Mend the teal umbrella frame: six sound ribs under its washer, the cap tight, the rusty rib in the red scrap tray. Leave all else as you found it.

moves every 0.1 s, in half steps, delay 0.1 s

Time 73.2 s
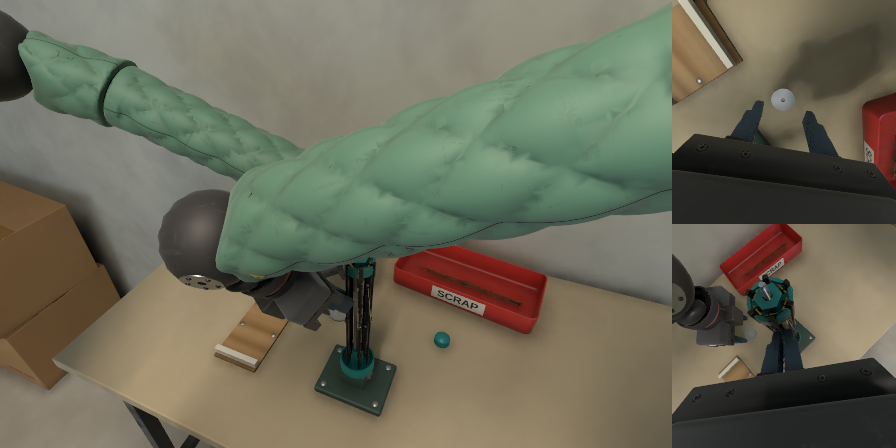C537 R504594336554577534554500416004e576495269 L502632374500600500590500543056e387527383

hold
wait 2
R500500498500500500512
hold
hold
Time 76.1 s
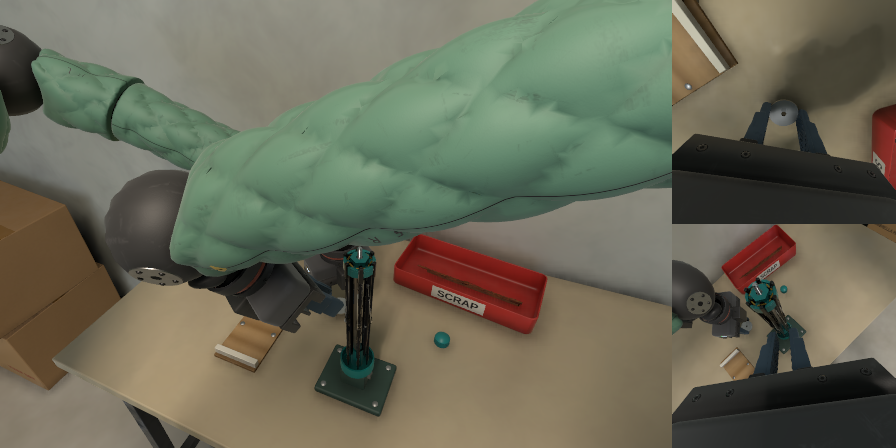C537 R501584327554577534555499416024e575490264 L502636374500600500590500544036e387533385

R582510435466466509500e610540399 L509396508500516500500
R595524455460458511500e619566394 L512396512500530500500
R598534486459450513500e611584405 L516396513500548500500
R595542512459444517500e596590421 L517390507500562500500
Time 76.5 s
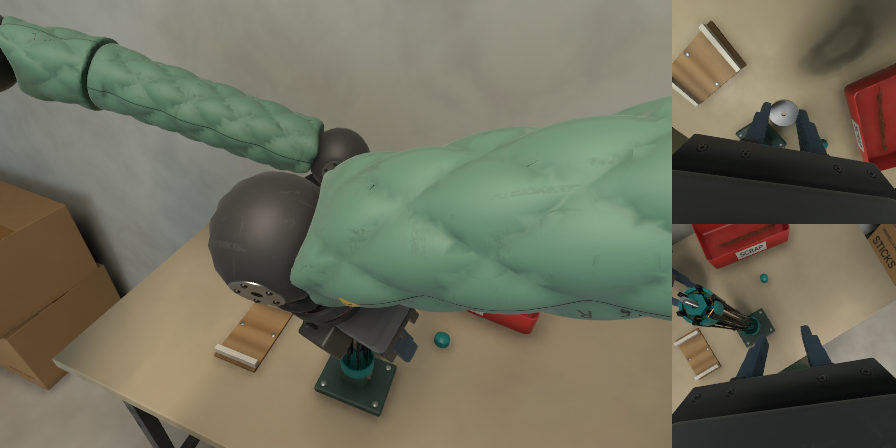C537 R521588316537590524579483442046e602501239 L504612376501600500597499523036e382523382

R587548535461440518500 L519390493500574502500
R581552550464438520500 L519390483500580502500e512472490
R566554564470440521500 L518396465500582500500e514472490
R555556572474444522500 L515400448500582500500e514474490
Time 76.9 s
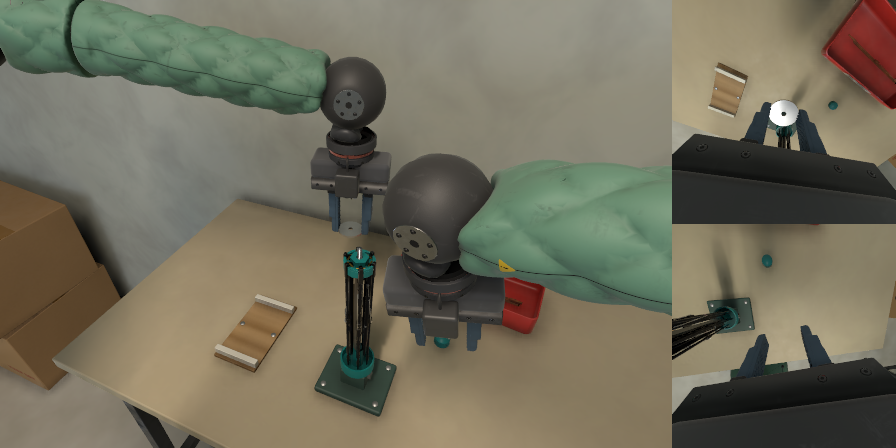C537 R536597325518598512597485480046e613515232 L508591374500600500597500474036e383518380

R540554574481452519500 L509414433500576500500e516476490
R534556575485458518500 L506424418500570500500
R526560575492472513500 L501440411500554500500
R520568576497486506500 L496456412500536500500
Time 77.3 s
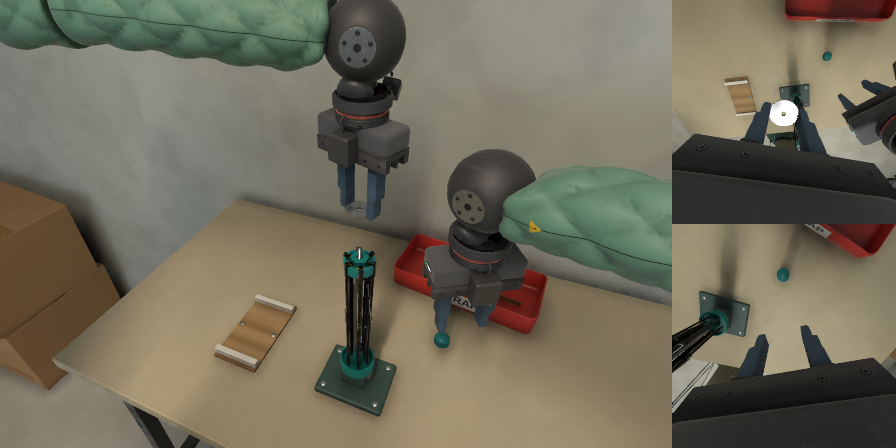C537 R545609340502600500599498514046e616530238 L510573359500600500570500428036e385512378

R512578573500494502500e481546564 L493474410500520500500e516478490
R506584564 L493488412e518476489
R501578543 L495506434
R498560522 L496520465
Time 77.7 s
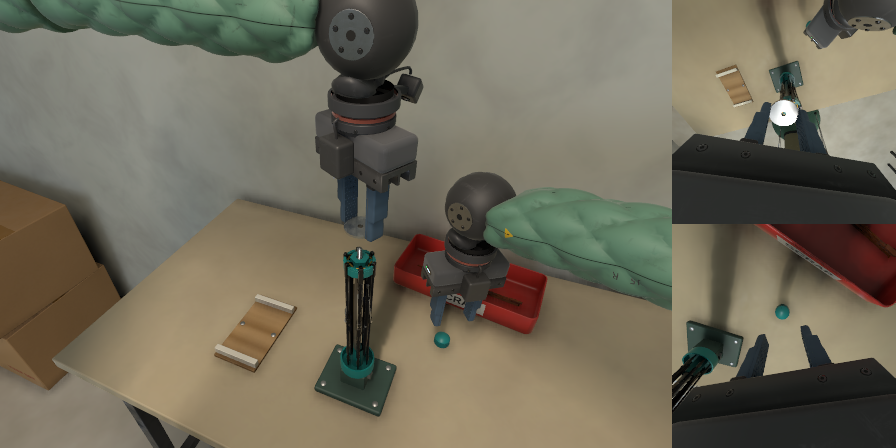C537 R548628356499600499598501518046e612543252 L509569340500600501560500420036e389507375

R499534508 L496520485
hold
hold
hold
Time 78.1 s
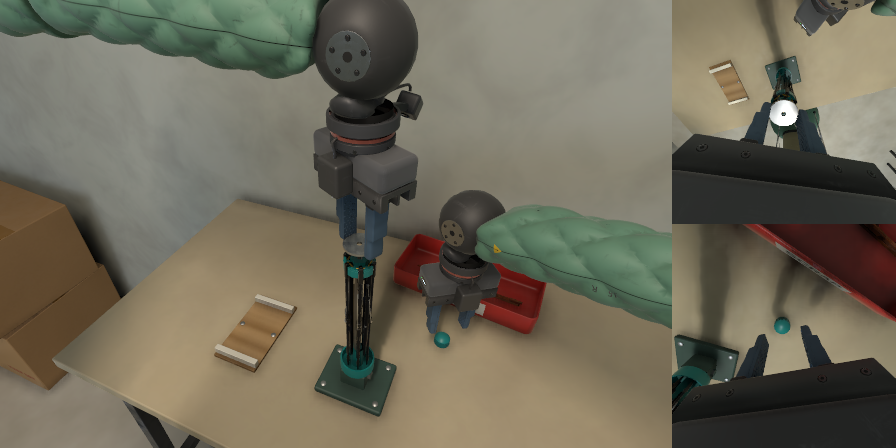C537 R548632357500600499598501518046e612545254 L509571339500600500560500420036e389507375

hold
L500504500
L502508500
L502510500
L500510500
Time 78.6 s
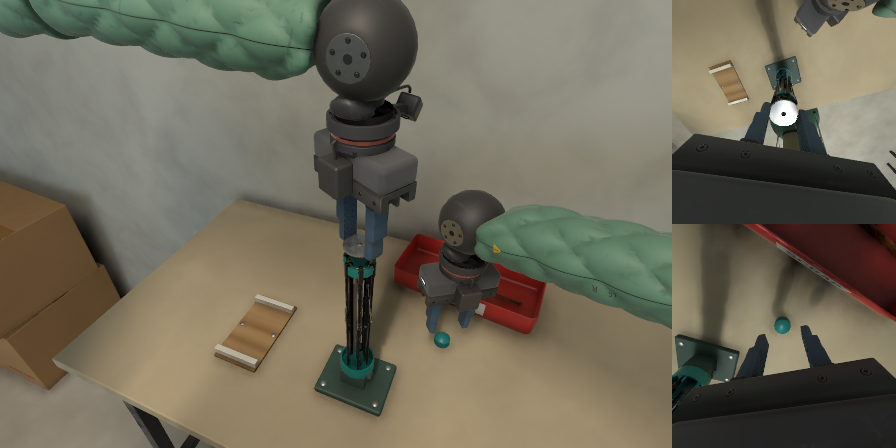C537 R548632357500600500598500518046e612545254 L509573339500600500560500420036e389508376

L498510498
L498510498
L498510498
L498510498
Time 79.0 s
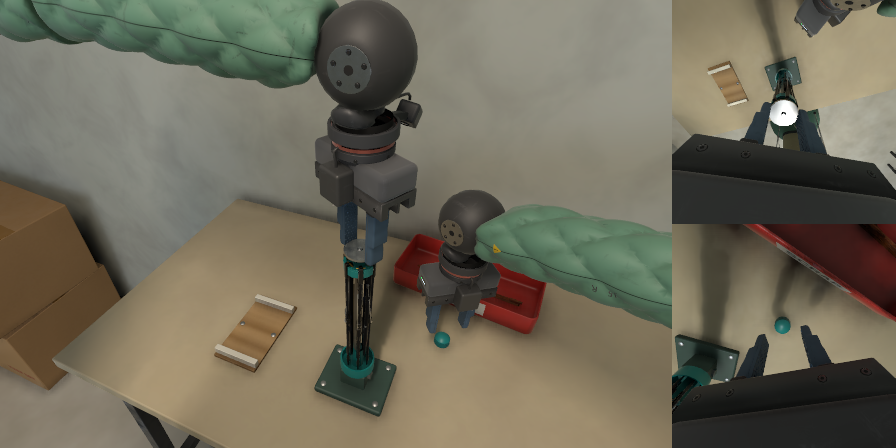C537 R548632357500600500598500518046e612545254 L509575339500600500560500420036e390509376

L498508498
L500508498
hold
hold
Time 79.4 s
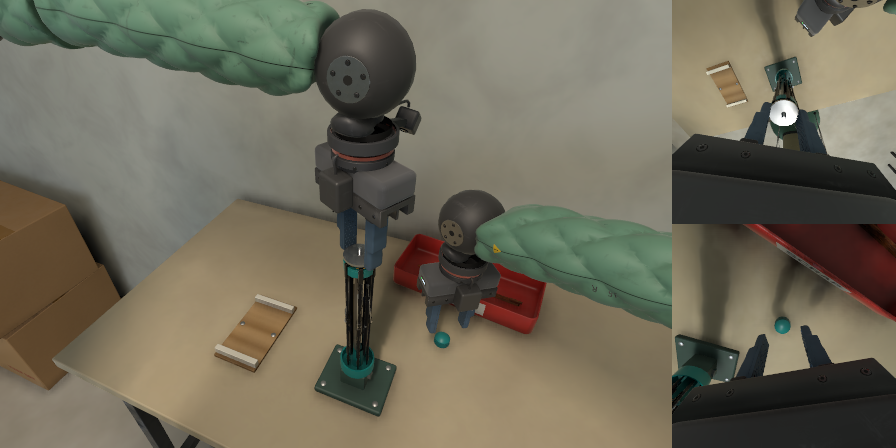C537 R548632357500600500598500518046e612545254 L509576339500600500560500420036e390510377

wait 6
L498500498500500500516
hold
hold
hold
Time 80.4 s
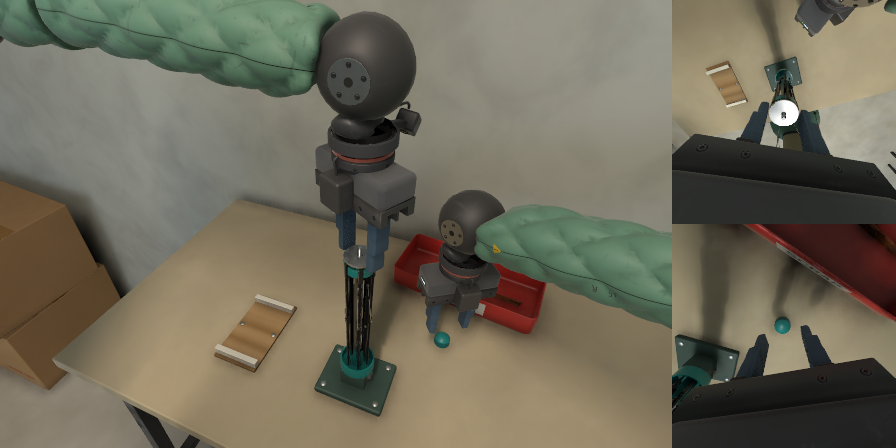C537 R548632357500600500598500518046e612545254 L509576339500600500560500420052e390510377

R498504498 L500494498
R498520498 L500480498
R498534498 L498466498
R498536498 L498460498
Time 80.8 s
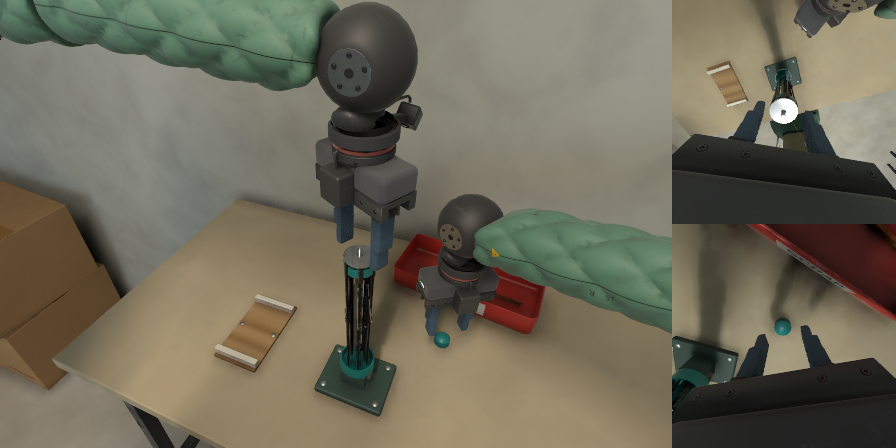C537 R548635357500600500598500518046e612546254 L509574339500600500560500420052e390509376

R496528497 L498466498
R498528498 L500480498
R500524498
hold
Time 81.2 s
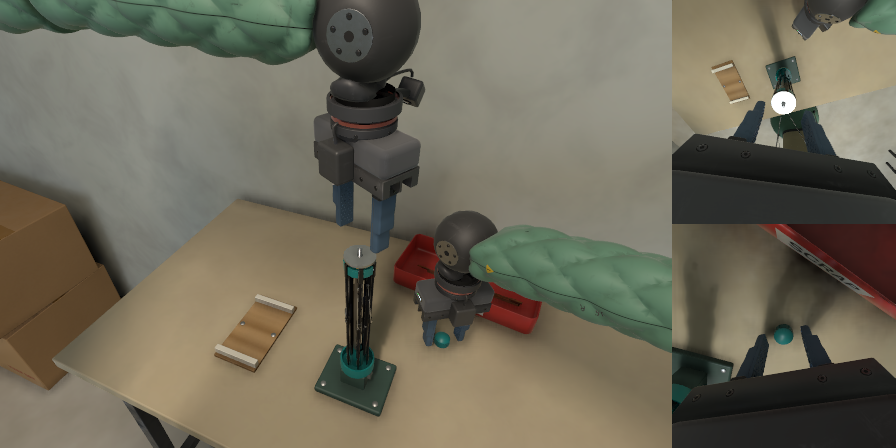C537 R547642357500600499598500518046e612550255 L509568339500600500560500420052e389507375

hold
R498498498500500500460
R498500498500500500460
R498500500500500500460
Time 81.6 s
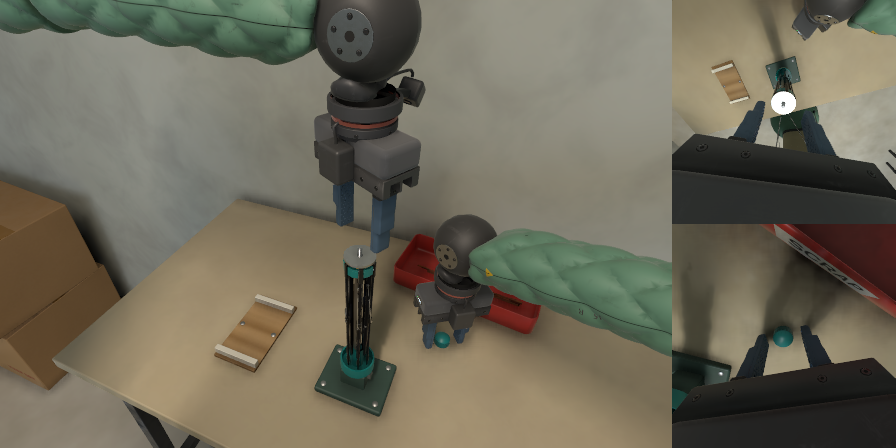C537 R547642357500600499598500518041e612550255 L509568339500600500560500420052e389507375

R500500500500500500460
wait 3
R498500498
hold
hold
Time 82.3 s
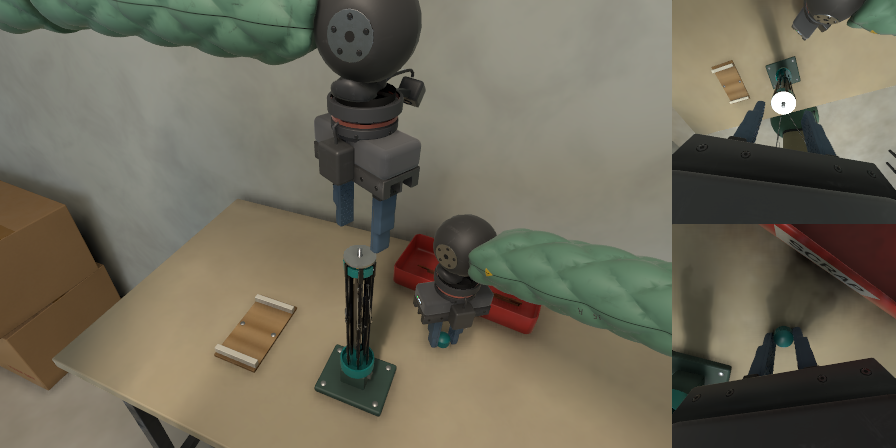C537 R547643357500600499598500518025e612551256 L509568339500600500560500420052e389507375

R498476498 L485480506
R496450497500498500500 L467462515500500500518e464492494
R490420496502484500500 L441452527e437496491
R483404495500466500500e495456493 L423456538e418510494
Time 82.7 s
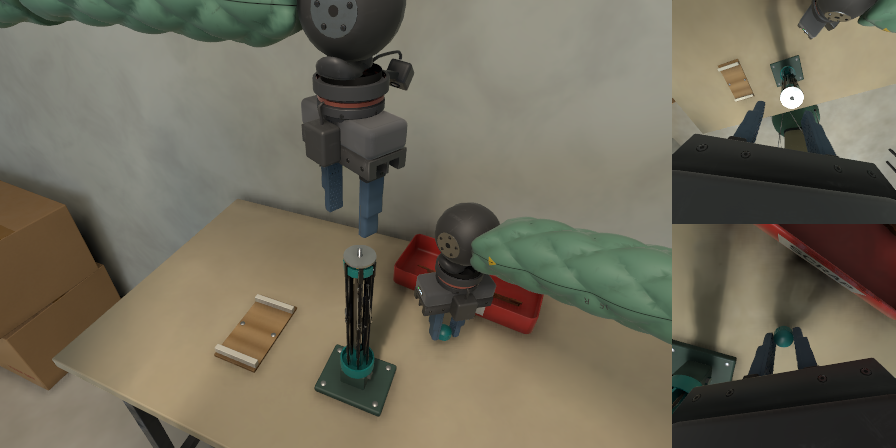C537 R546633356500600500597500523025e612546254 L503561342500600500560500420070e381506374

R475394494500446500500e490452496 L411462546e406522494
R467390492500430500500 L407470549e402526492
R463388492500418500500 L405480549e402532490
R461384493500410500500 L400484550e401538487
